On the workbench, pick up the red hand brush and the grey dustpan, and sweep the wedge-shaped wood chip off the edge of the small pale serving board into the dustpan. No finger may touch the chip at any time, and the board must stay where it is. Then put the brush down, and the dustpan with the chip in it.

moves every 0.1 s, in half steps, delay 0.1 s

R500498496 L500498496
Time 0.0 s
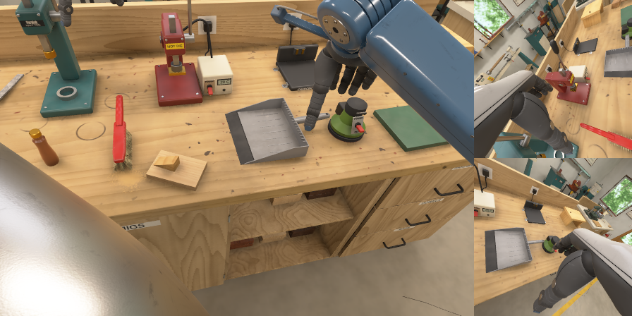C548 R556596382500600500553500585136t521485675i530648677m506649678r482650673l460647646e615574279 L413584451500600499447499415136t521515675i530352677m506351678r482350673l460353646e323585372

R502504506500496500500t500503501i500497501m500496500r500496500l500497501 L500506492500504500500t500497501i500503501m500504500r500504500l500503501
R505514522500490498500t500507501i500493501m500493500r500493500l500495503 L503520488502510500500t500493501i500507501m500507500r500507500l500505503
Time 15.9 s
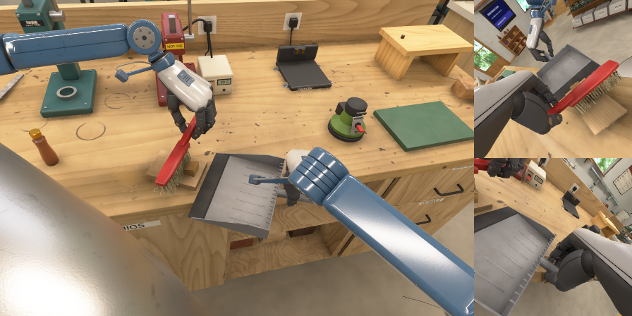C548 R549659364507600501518498598016t522547676i531585678m505583677r482582672l468566645e614606249 L479650410499600502408499540015t523454676i529417678m505419677r483421672l466431649e350591390

L551496483
L551496483
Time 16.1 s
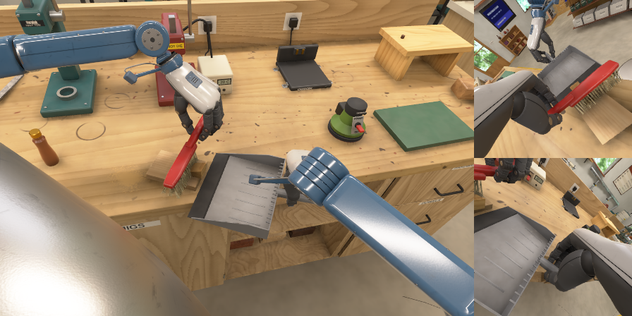C548 R549659364507600501518498598016t522547676i531585678m505583677r482582672l468566645e614606249 L486650409499600502408499540015t523454676i529417678m505419677r483421672l466431649e354593392

L551496483
L551496483
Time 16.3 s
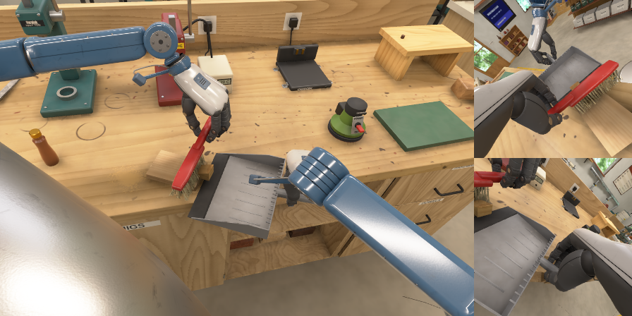C548 R549659364507600501518498598016t522547676i531585678m505583677r482582672l468566645e614606249 L491650407499600502408499540015t523454676i529416678m505419677r483421672l466431649e359595393

L551498483
L551500483
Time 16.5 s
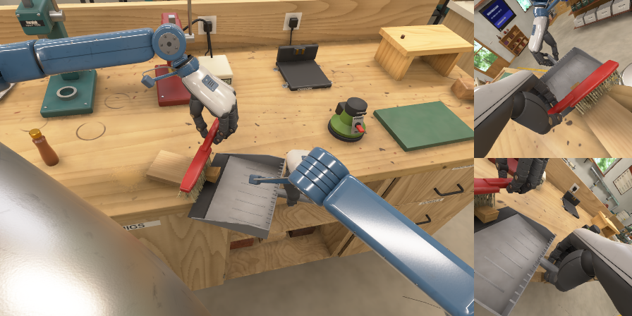C548 R549659364507600501518498598016t522547676i531585678m505583677r482582672l468566645e614606249 L495650406499600502408499540015t523454676i529416678m505419677r483422672l466431649e364597394

L547510483
L543516485
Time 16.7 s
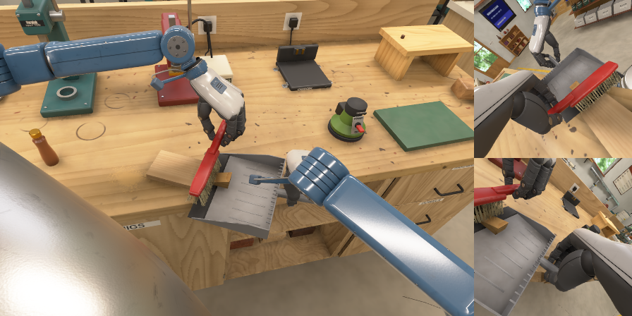C548 R549659364507600501518498598016t522547676i531585678m505583677r482582672l468566645e614606249 L500651405499600502408499540015t523454676i529416678m505419677r483422672l466431649e368599395

L545516485
L549508483
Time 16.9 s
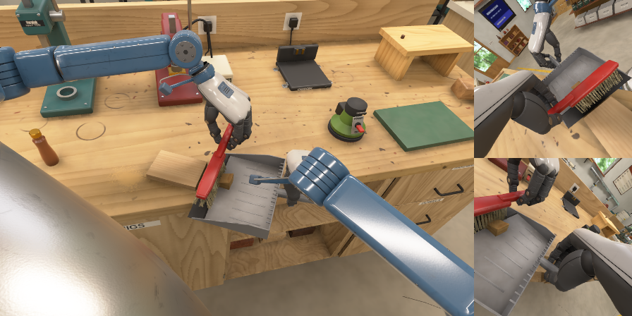C548 R549659364507600501518498598016t522547676i531585678m505583677r482582672l468566645e614606249 L505654404499600502408499540015t523454676i529416678m505419677r483421672l466431649e372601396

L555500481e555510511
L553494483
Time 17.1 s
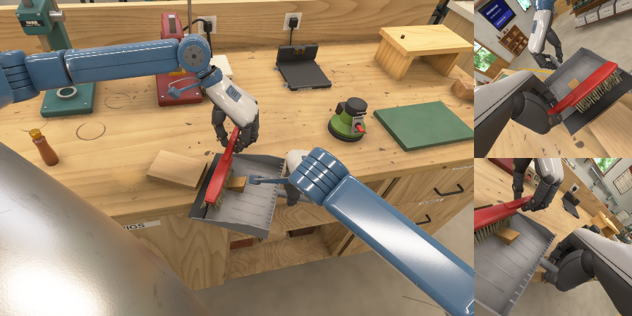C548 R549659364507600501518498598016t522547676i531585678m505583677r482582672l468566645e614607249 L510655402499600502408498540015t523454676i529416678m505419677r483422672l466431649e377602397

L541478487
L525462490
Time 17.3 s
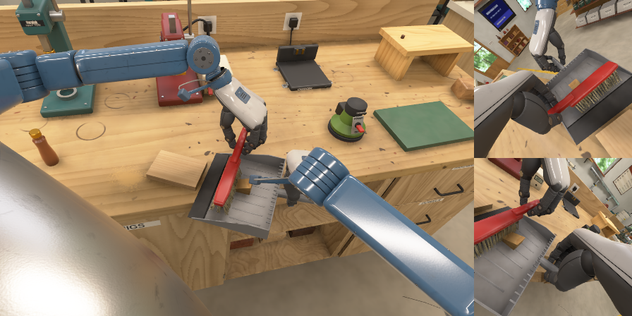C548 R549659364507600501518498598016t522547676i531585678m505583677r482582672l468566645e614607249 L515653401499600502408498540015t523454676i529416678m505419677r483422672l466431649e382602398

L502434496
L484420501
